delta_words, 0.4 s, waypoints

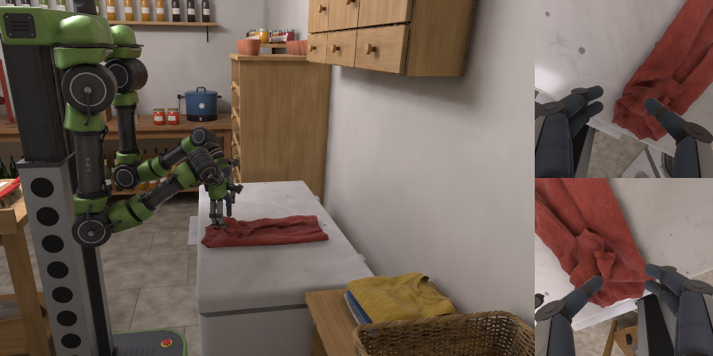R -134 537 1156, 14 99 10, -27 13 -95, 54, tips 0 -36 145, 12 35 146, -12 35 146. L -144 527 1313, 18 98 -4, 63 -15 -76, 54, tips 0 36 145, 12 -35 147, -12 -35 147. Base. Camera 1484, 0 32 95, 100 -1 0

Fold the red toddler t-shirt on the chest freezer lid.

R left 25 near 24 tipaway 4 cw 12 open 1t500500500i500500500m500500500 L left 40 down 10 near 31 tipnear 3 ccw 6 tipright 1 open 1t500500500i500500500m500500500 B500500500
